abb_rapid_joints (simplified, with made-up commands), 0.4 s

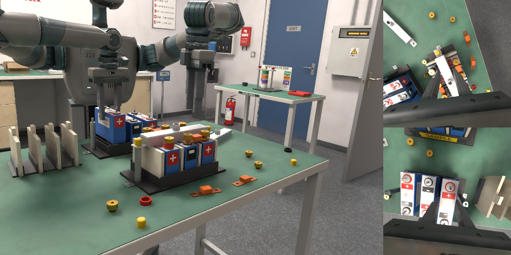R joints 102 22 -89 132 -78 86 -83, 390 -42 125, -1 1 -100, 22 -98 -1, 46. L joints 116 25 -110 84 -65 85 140, 666 140 203, 0 -1 -100, 100 -5 0, 41. Torso joints 649. Base. Camera 1440 -287 378, -85 46 -26, 47 88 5
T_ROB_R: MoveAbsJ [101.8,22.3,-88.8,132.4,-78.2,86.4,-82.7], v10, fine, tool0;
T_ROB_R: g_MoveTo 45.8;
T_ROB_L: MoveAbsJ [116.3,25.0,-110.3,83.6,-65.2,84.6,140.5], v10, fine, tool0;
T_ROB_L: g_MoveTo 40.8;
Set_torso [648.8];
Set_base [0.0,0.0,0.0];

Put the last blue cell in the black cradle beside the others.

T_ROB_R: MoveAbsJ [101.2,22.2,-89.8,132.6,-79.4,85.8,-82.5], v30, fine, tool0;
T_ROB_R: g_MoveTo 27.8;
T_ROB_L: MoveAbsJ [116.3,25.1,-110.4,83.7,-65.3,84.5,140.6], v10, fine, tool0;
